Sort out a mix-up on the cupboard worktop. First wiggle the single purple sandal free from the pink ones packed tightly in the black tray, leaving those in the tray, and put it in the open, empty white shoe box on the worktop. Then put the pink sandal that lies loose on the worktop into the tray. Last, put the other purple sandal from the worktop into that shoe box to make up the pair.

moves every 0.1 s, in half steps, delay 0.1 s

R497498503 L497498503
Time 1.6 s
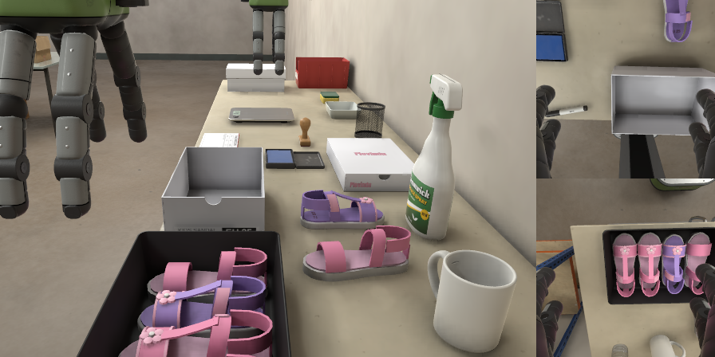C523 R471528330500600500497500600126t518426647i518574647m482574647r482426647e406493363 L504528464500600500503500400126t518574647i518426647m482426647r482574647e429484473

R500502506501506498500t500506500i500494500m500494500r500506500 L498500512500498500500
R504510512503514497500t500512500i500489500m500489500r500511500e504506499 L499504527500494500500e507514511
R510518520503524497500t500511500i500489500m500489500r500511500e502500501 L501508553500490500500e507520523
R514524526504532495500t500509499i500490499m500490499r500510499 L503510579500484500500
R515528530504536493500t500506500i500489500m500489500r500511500 L502506594500482500500
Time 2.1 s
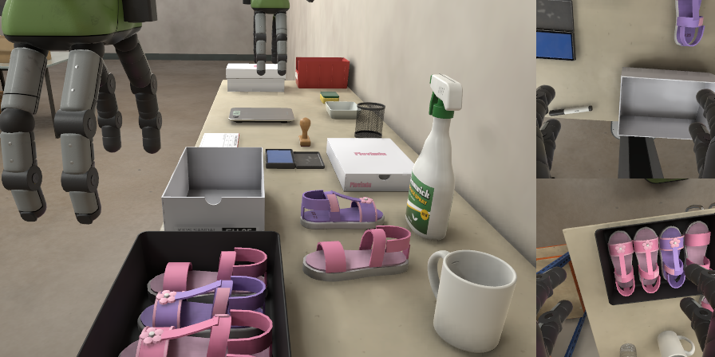C523 R473531332502600502511498599108t518438647i518562647m482562647r482438647e406494363 L504529471500600500509500400126t518574647i518426647m482426647r482574647e429486476

R515530530506536494500t500505500i500489500m500489500r500511500 L497502596500480500500
R518528529506538494500t500505500i500488500m500488500r500512500 L495498583500484500500
R516530529506538494500t500507500i500489500m500489500r500511500 L494498557500488500500
R516530527506536494500t500508500i500496500m500496500r500504500 L494498530
R517530525506536494500t500508500i500496500m500496500r500504500e497530508 L496498511501498498500
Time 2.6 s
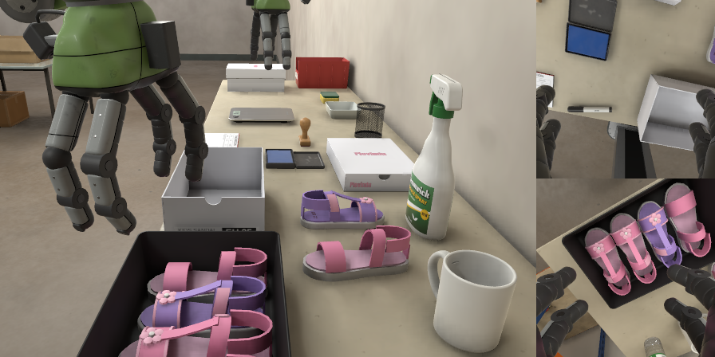C523 R478540340509599505544491589082t518448647i518546647m482546647r482454647e407505365 L504530492500600499523500403126t518574647i518426647m482426647r482574647e430487486

R516528527506538494500t500508500i500497500m500497500r500503500
R516530529506538494500t500504500i500487499m500487499r500513499
R516530529506538494500t500499500i500499500m500499500r500501500
R516528529507538492500t500501500i500499500m500499500r500501500
R518530527507538492500t500502500i500505500m500505500r500495500
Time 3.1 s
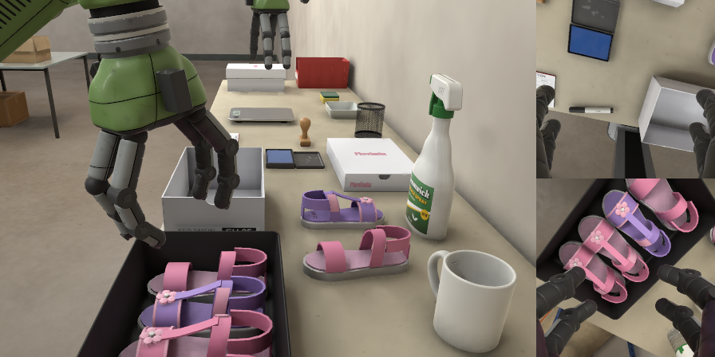C523 R484548347516598507572483568068t518455647i518539647m482539647r482461647e406515368 L504530493500600500523500403126t518574647i518426647m482426647r482574647e429487486

R518530529506536494500
R516528529506536494500
R516530527506538494500
R516530527506538494500
R516532529506538494500
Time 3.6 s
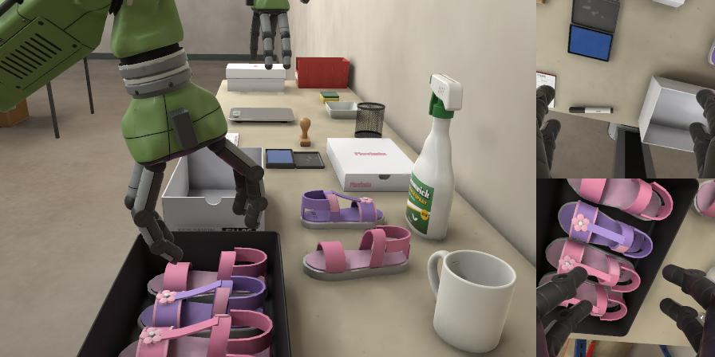C523 R489557355524597505589476538069t518457647i518542646m482542646r482458646e405525371 L504530493500600500523500403126t518574647i518426647m482426647r482574647e429487486

R516532529504538493500
R516534527504536493500
R512536521506530494500
R504538512504522495500
R501528504501514496500
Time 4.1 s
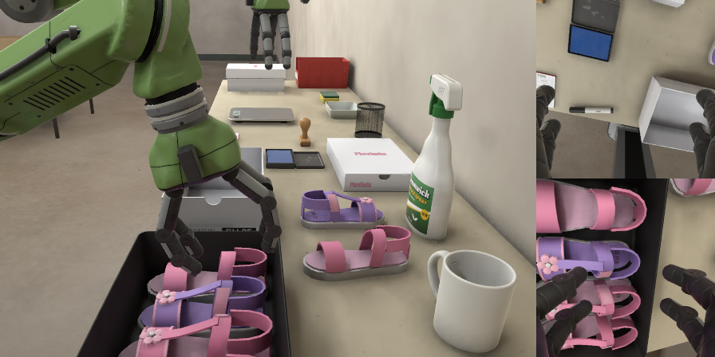C523 R494567361530595501595470507069t518457647i518542646m482542646r482458646e404532375 L504530493500600500523500403126t518574647i518426647m482426647r482574647e429487486

hold
R497500501
hold
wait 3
R496496501 L494498500
hold
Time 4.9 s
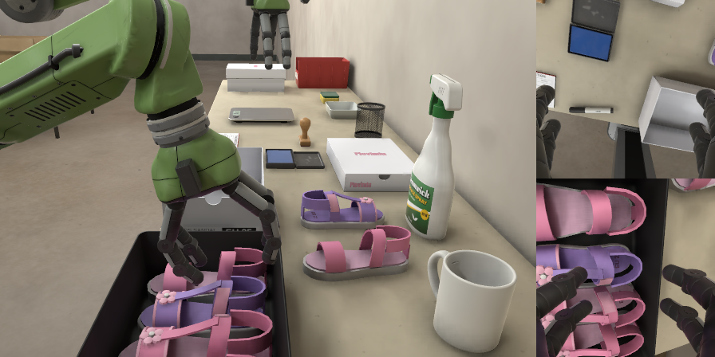C523 R494570362531595500595469503069t518457647i518542646m482542646r482458646e402534376 L504530493500600500523500403126t518574647i518426647m482426647r482574647e429487486

hold
R498498499
hold
R498502499
R502518501502500501500
R504532501
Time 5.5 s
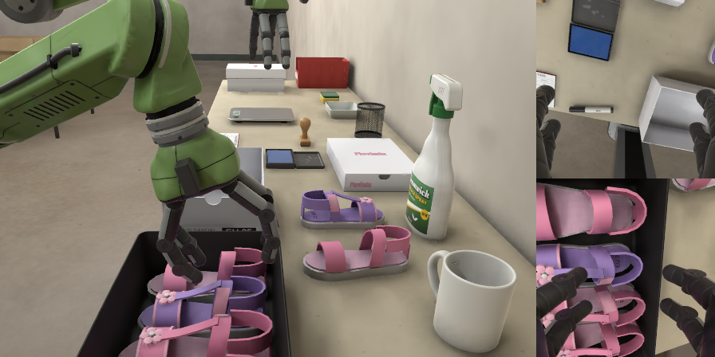C523 R494570362531595501595469503069t518457647i518542646m482542646r482458646e402534376 L504530493500600500523500403126t518574647i518426647m482426647r482574647e429487486

R504540501
R502542501
R499540502
R497538501
R497534501
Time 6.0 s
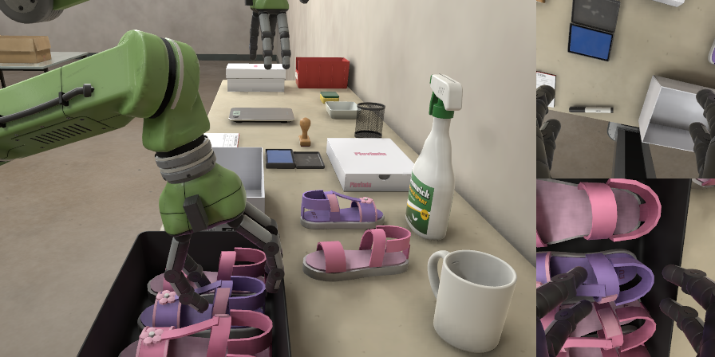C523 R495580362531595501595469503069t518457647i518542646m482542646r482458646e401536376 L504530493500600500523500403126t518574647i518426647m482426647r482574647e429487486

R498526499
R498514499
R498508499
hold
hold
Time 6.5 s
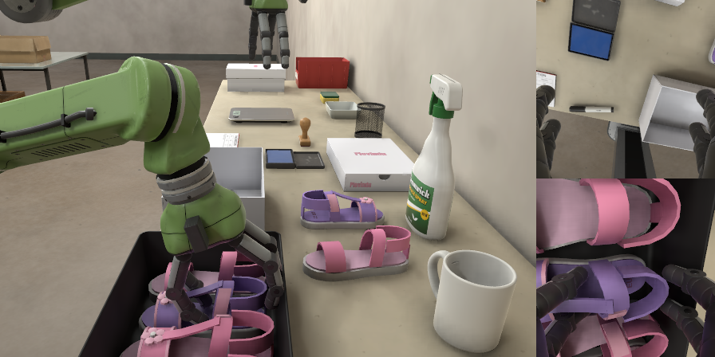C523 R495585362531595501595469503069t518458646i518542646m482542646r482458646e401537376 L503530493500600500523500403126t518574647i518426647m482426647r482574647e429487486

Rt500503500i500496500m500496500r500503500
R501508498t500505500i500495500m500495500r500505500
R503508499i500495500m500495500
Rt500505500i500499500m500495500r500505500
Rt500505500m500495500r500500501
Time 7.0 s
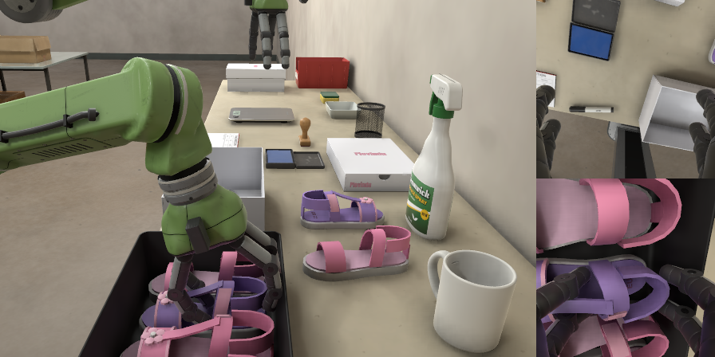C523 R495586362530595501595470503062t518462646i518539646m482538646r482461646e402537376 L504530493500600500523500403126t518574647i518426647m482426647r482574647e429487486

Rt500505500i500501500m500495500
Rt500499500m500495500
Rm500495500
Rm500495500
Rt500500501m500499500r500501500
R498502506494494498500t500505500i500493500m500495499r500508500
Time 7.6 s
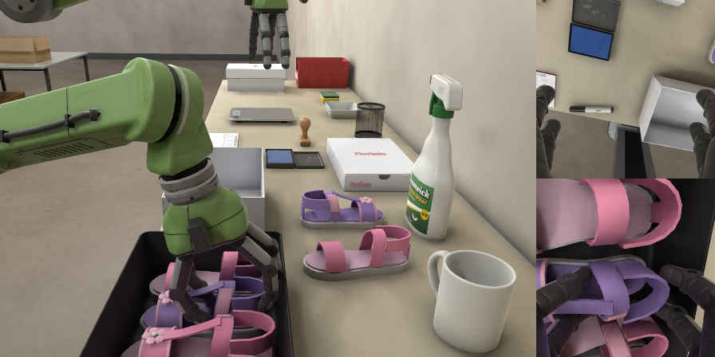C523 R496586362530595501595470503062t518462646i518540646m482531647r482461646e402537376 L504530493500600500523500403126t518574647i518426647m482426647r482574647e429487486

R497500509492490499500t500510498i500486498m500488497r500515498
R497496501498498499500t500512498i500482497m500483496r500519497
R499490491507508498500m500482495
R498482487513514498500
R498480489513512498500m500484496
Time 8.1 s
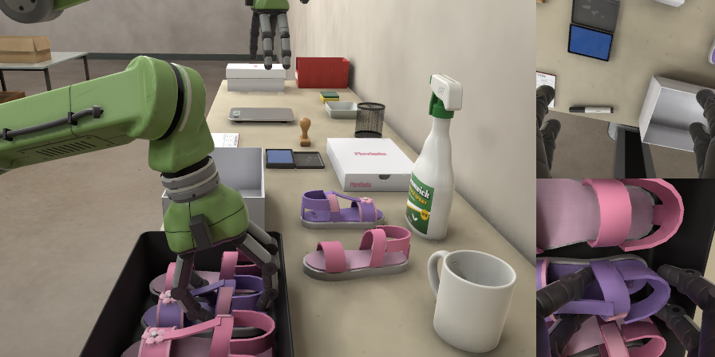C523 R496585362530595500595470504056t518466646i518537646m482530646r482463646e401537376 L504530493500600500523500403126t518574647i518426647m482426647r482574647e429487486

R496478499503502499500
R497476508492492499500m500485496
R498472512489490501500
R499468510491492501500
R499462504497498501500
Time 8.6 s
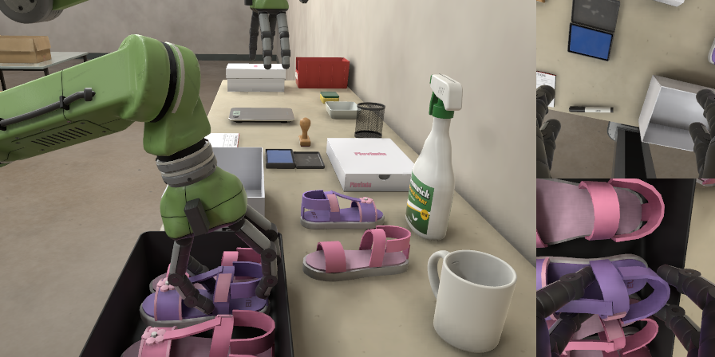C523 R496579362531595501595469503055t518466646i518537646m482529646r482463646e402536376 L504530492500600500523500403126t518574647i518426647m482426647r482574647e429487486

R497454497504504499500
R496446501504500499500
R493444515502492501500
R487454538500480500500
R483470558500470500500
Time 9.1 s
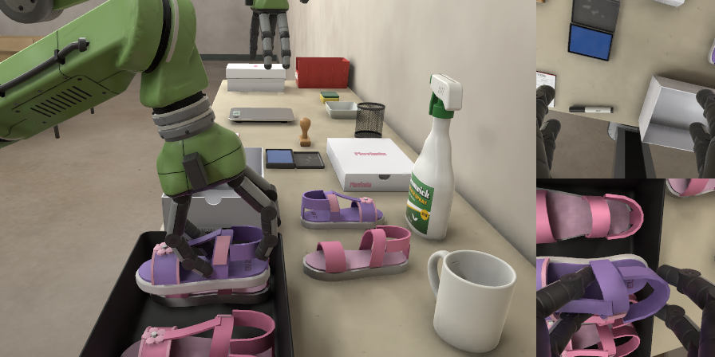C523 R495567364531595502595469506055t518466646i518537646m482529646r482463646e404533376 L504530492500600500523500403126t518574647i518426647m482426647r482574647e429487486

R481482568499466502500
R481486570499464502500
R481490568502464501500
R481492568502464501500
R480490567500464500500
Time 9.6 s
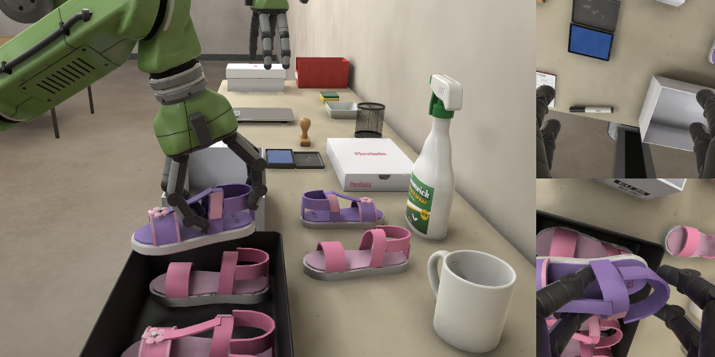C523 R491562381528595511589470535055t518466646i518537646m482529646r482463646e401532380 L504530493500600500523500403126t518574647i518426647m482426647r482574647e429487486

R480490565499464502500
R480490565499464502500
R480492567502464501500
R481490568502464501500
R481490568500464500500
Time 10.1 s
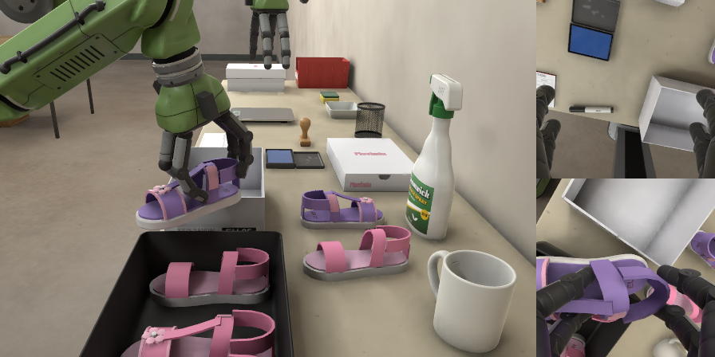C523 R486560400523595519572470563055t518466646i518537646m482529646r482463646e400531384 L504530493500600500523500403126t518574647i518426647m482426647r482574647e429487486

R481490568500464500500
R480490567500464500500
R480490567500464500500
R480492565501466503500
R482490566502466501500
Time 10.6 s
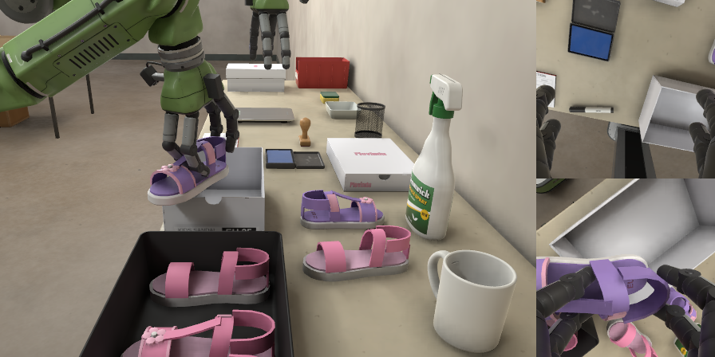C523 R480557420514596526544471585055t518466646i518537646m482529646r482463646e402528390 L504530493500600500523500403126t518574647i518426647m482426647r482574647e429487486

R482490566500464500500
R482492566500464500500
R480494565500464500500
R481498561500464500500
R483506556502466501500
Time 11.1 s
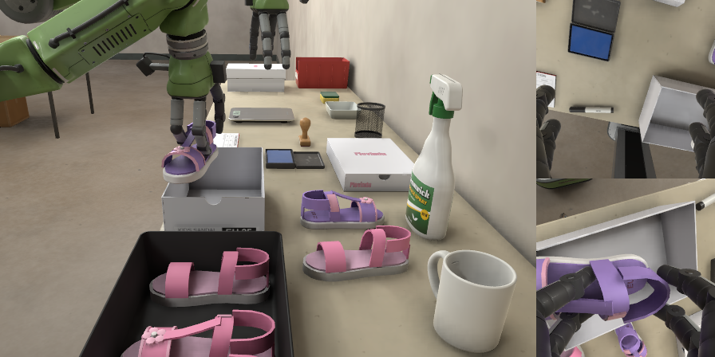C523 R475556439504596528513471595055t518466646i518537646m482529646r482463646e406524396 L504530493500600500523500403126t518574647i518426647m482426647r482574647e429487486

R490520537502476501500
R495530515500486500500
R496522501500492500500
hold
hold
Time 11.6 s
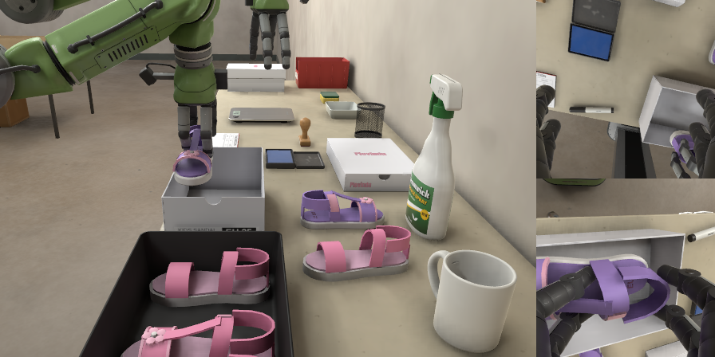C523 R474561446499596529497471596055t518466646i518537646m482529646r482463646e407525398 L504530493500600500523500403126t518574647i518426647m482426647r482574647e429487486

hold
R498498499
hold
R500510500496500499500
R504528501490502499500
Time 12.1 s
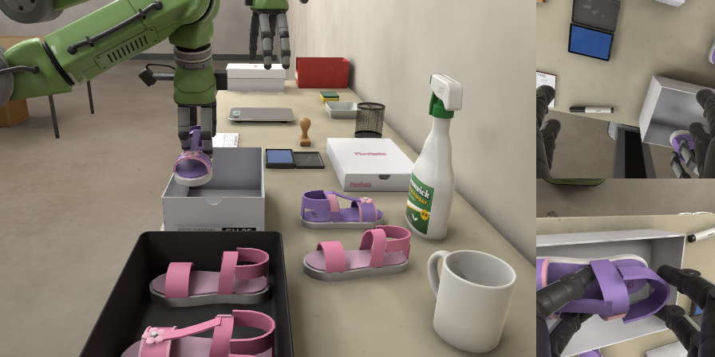C523 R474561446499596529497471596055t518466646i518537646m482529646r482463646e407525398 L504530493500600500523500403126t518574647i518426647m482426647r482574647e429487486

R503550503489502501500
R499574502494500500500
R498582499e491520497
R497576497
R497560497
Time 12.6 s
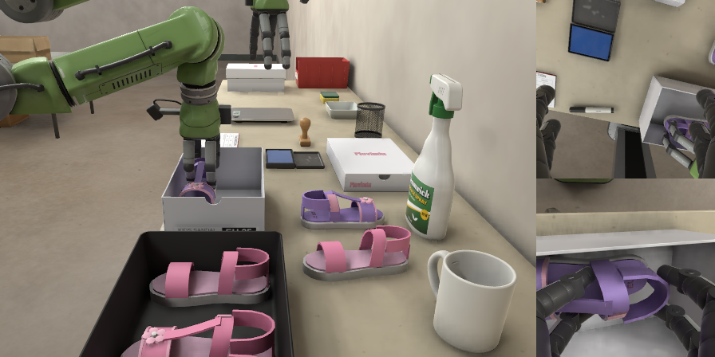C523 R475579446499597523498477597055t518466646i518537646m482529646r482463646e406529399 L504530493500600500523500403126t518574647i518426647m482426647r482574647e429487486

R497546497
R498528499
R498512499
Rt500510498m500488498r500518496
hold
